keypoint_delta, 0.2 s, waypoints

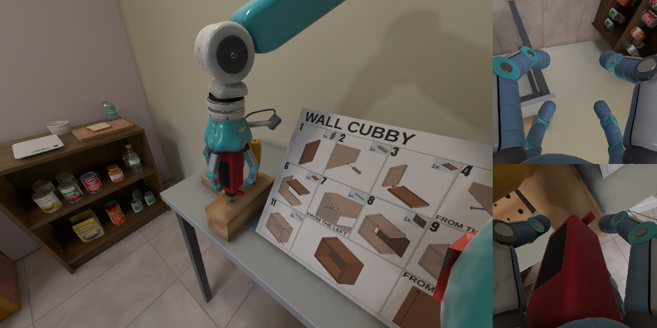R -33 221 292, -1 100 3, -50 2 -87, 64, tips 0 -39 123, 38 0 124, 0 38 124, -39 0 123. L -452 208 58, -13 82 56, -98 -1 -21, 64, tips 0 39 123, 39 0 123, 0 -39 123, -39 0 123. Base. Head -37 34. Camera 372, 0 55 83, 100 0 0

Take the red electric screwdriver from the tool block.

R500500500495501491505500509t500504500i495500500m500495500r505500500 L500500500496500499505500501t500500500i500500500m500500500r499500500 B500500500
